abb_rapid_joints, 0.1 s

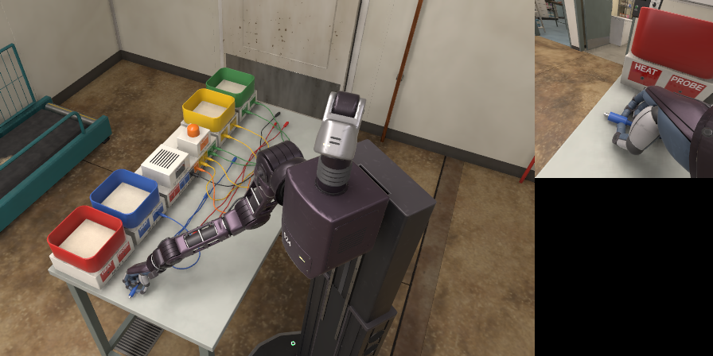R joints -5 23 3 77 5 -32 67, 450 -351 -2, 38 28 -88, 60 -80 0, 3, tips 15 27 90, 16 48 92, 5 37 56, -8 33 50, -18 33 45. Torso joints 839. Base. Camera 511 497 1262, -37 -61 -70, -87 49 4
MoveAbsJ [-4.5,22.5,3.1,77.0,5.3,-31.7,66.8], vmax, fine, tool0;
g_MoveTo 3.2;
Set_thumb [14.7,26.6,90.1];
Set_index [15.7,47.9,91.5];
Set_middle [5.1,36.9,55.8];
Set_ring [-8.1,33.4,49.9];
Set_little [-17.5,32.9,45.3];
Set_torso [838.6];
Set_base [0.0,0.0,0.0];

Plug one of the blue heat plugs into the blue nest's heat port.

MoveAbsJ [-5.0,22.9,3.3,78.4,5.6,-32.6,66.8], vmax, fine, tool0;
g_MoveTo 0.0;
Set_thumb [15.7,34.1,87.1];
Set_index [16.7,40.9,87.5];
Set_middle [5.1,36.9,53.8];
Set_ring [-8.2,33.9,48.5];
Set_little [-17.3,32.9,44.5];
Set_base [-0.1,0.0,0.0];
